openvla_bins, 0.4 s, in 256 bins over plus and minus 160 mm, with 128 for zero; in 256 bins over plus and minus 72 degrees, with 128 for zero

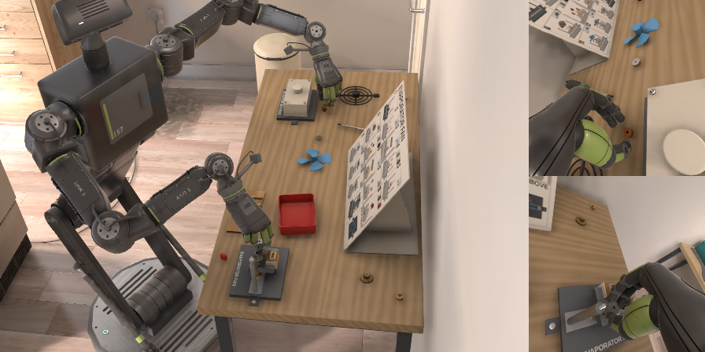R -14 163 1709, 7 75 65, 68 44 -59, 11, tips 14 33 124, 24 60 125, 6 59 125, -10 41 57, -22 41 52. L 198 -250 2247, 6 75 65, -36 -59 72, 28, tips 15 -25 124, 23 -68 125, 6 -68 125, -10 -40 66, -22 -39 60. Base. Camera 2193, -7 -75 -65

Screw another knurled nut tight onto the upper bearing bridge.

128 127 128 127 113 115 28 125 115 132 129 135 130 128 133 130 128 128 129 128 128 129 128 128 128 128 128 128 74 128 128 128 128 128 128 128 128 128 128 128 128 128 128 128 128 128 128
